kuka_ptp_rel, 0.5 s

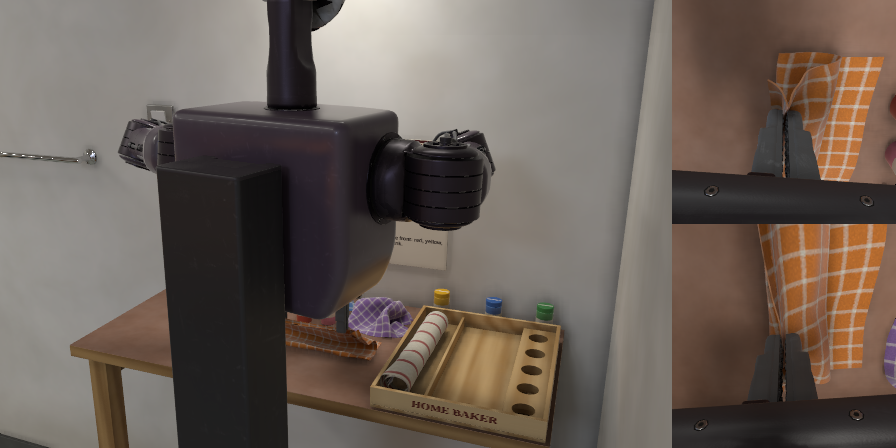R joints 87 -12 -113 77 -67 2 80, 393 120 68, 0 0 -100, 98 18 0, 3. L joints 82 64 -109 117 -68 -14 61, 368 265 67, 0 -1 -100, 98 17 0, 2. Torso joints 831. Base. Camera -709 -536 672, 82 50 -28, 52 -85 0

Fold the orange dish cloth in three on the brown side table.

R: PTP_REL {A1 0.08, A2 1.41, A3 1.17, A4 5.05, A5 -0.98, A6 -1.97, A7 3.20}
R: GRIP(3.4)
L: PTP_REL {A1 -0.30, A2 2.09, A3 0.06, A4 4.11, A5 -0.70, A6 -1.49, A7 1.81}
L: GRIP(3.0)
